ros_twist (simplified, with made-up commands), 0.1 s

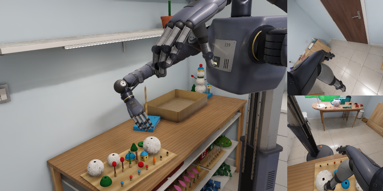R 339 -299 995, -50 -10 -86, 5 99 -14, 96, tips 15 -18 120, 21 112 121, 4 112 122, -13 113 119, -28 110 98. L 471 350 1398, 0 0 -100, -100 0 0, 96, tips 15 12 123, 21 -106 124, 4 -106 125, -13 -107 122, -28 -104 102. Camera 694 764 1489, -29 -91 -30, -95 32 -5

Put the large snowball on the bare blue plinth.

right_twist: {linear: {x: -0.074, y: -0.063, z: -0.171}, angular: {x: 0.58, y: -0.13, z: 0.27}}
right_gripper: {position: 0.096}
right_thumb: {thumb_x: 0.000, thumb_y: 0.000, thumb_z: 0.000}
right_index: {index_x: 0.000, index_y: 0.000, index_z: 0.000}
right_middle: {middle_x: 0.000, middle_y: 0.000, middle_z: 0.000}
right_ring: {ring_x: 0.000, ring_y: 0.000, ring_z: 0.000}
right_little: {little_x: 0.000, little_y: 0.000, little_z: 0.000}
left_twist: {linear: {x: 0.000, y: 0.000, z: 0.000}, angular: {x: 0.00, y: 0.00, z: 0.00}}
left_gripper: {position: 0.096}
left_thumb: {thumb_x: 0.000, thumb_y: 0.000, thumb_z: 0.000}
left_index: {index_x: 0.000, index_y: 0.000, index_z: 0.000}
left_middle: {middle_x: 0.000, middle_y: 0.000, middle_z: 0.000}
left_ring: {ring_x: 0.000, ring_y: 0.000, ring_z: 0.000}
left_little: {little_x: 0.000, little_y: 0.000, little_z: 0.000}
